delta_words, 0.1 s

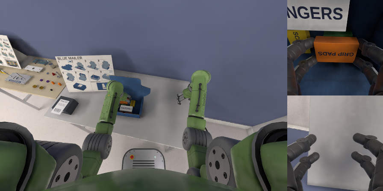R 295 669 368, 0 100 0, -100 0 0, 60, tips 18 -38 146, 18 38 146, -18 38 146, -18 -38 147. L -158 744 417, 3 98 21, -99 0 14, 65, tips 19 42 147, 18 -39 146, -18 -39 147, -18 41 146. Base. Head 0 58. Camera 789, 0 85 53, 100 0 0

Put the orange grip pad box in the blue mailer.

R right 0 open 1t500499500i500500500m500500500r500499500 L left 1 up 1 tipaway 0 open 3t500502500i500498500m500498500r500501500 B500500500 E499500
